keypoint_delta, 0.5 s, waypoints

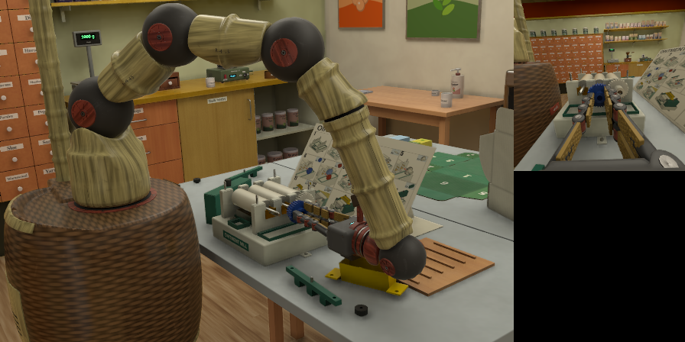R 82 442 1164, -56 -1 83, 83 1 56, 20. Base. Camera 1254, -2 28 96, 100 6 0

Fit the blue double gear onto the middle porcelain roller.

R492500511509501506492501495 B500500500
